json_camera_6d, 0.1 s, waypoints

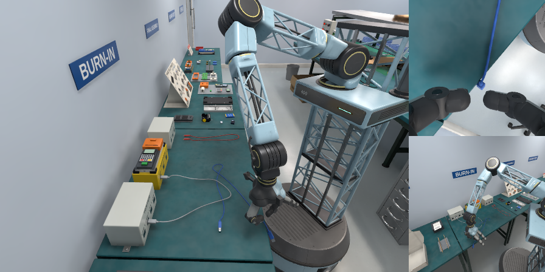R 217 294 815, 10 85 52, 85 -34 40, 14, tips 0 -20 158, 30 124 157, 0 18 160, -30 125 157. Base. Camera 756, -2 -84 -55
{"arm": {"position": [0.217, 0.294, 0.815], "rotation": [-0.512, -0.403, 0.758, 0.853, -0.340, 0.396], "gripper": 0.014, "thumb": [0.000, -0.020, 0.158], "index": [0.030, 0.124, 0.157], "middle": [0.000, 0.018, 0.160], "ring": [-0.030, 0.125, 0.157]}, "base": [0.000, 0.000, 0.000]}

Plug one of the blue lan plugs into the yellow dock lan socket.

{"arm": {"position": [0.227, 0.294, 0.815], "rotation": [-0.553, -0.403, 0.730, 0.829, -0.359, 0.430], "gripper": 0.014, "thumb": [0.000, -0.020, 0.158], "index": [0.030, 0.124, 0.157], "middle": [0.000, 0.018, 0.160], "ring": [-0.030, 0.125, 0.157]}, "base": [0.000, 0.000, -0.001]}
